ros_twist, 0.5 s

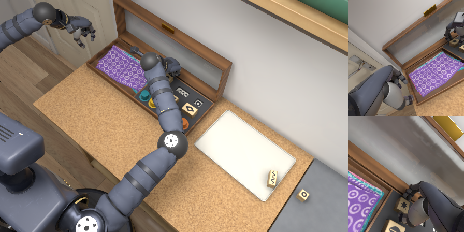R 699 -38 61, 0 0 -100, 100 -9 0, 39, tips 15 21 124, 23 76 125, 6 75 125, -10 40 65, -21 39 59. L 589 273 167, -1 -9 -100, -100 9 0, 19, tips 15 -23 124, 15 -70 126, 6 -43 74, -10 -41 66, -21 -39 60. Base. Camera 55 -492 1081, 43 27 -86, 57 -82 2

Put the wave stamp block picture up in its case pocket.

right_twist: {linear: {x: -0.040, y: -0.100, z: 0.070}, angular: {x: -0.02, y: 0.00, z: -0.19}}
right_gripper: {position: 0.038}
right_thumb: {thumb_x: 0.000, thumb_y: -0.003, thumb_z: 0.002}
right_index: {index_x: 0.000, index_y: -0.004, index_z: 0.000}
right_middle: {middle_x: 0.000, middle_y: -0.001, middle_z: 0.002}
right_ring: {ring_x: 0.000, ring_y: 0.000, ring_z: 0.000}
right_little: {little_x: -0.001, little_y: -0.001, little_z: 0.002}
left_twist: {linear: {x: 0.000, y: 0.000, z: 0.000}, angular: {x: 0.00, y: 0.00, z: 0.00}}
left_gripper: {position: 0.018}
left_thumb: {thumb_x: 0.000, thumb_y: 0.000, thumb_z: 0.000}
left_index: {index_x: 0.000, index_y: 0.000, index_z: 0.000}
left_middle: {middle_x: 0.000, middle_y: 0.000, middle_z: 0.000}
left_ring: {ring_x: 0.000, ring_y: 0.000, ring_z: 0.000}
left_little: {little_x: 0.000, little_y: 0.000, little_z: 0.000}
cmd_vel: {linear: {x: 0.000, y: 0.000}, angular: {z: 0.000}}
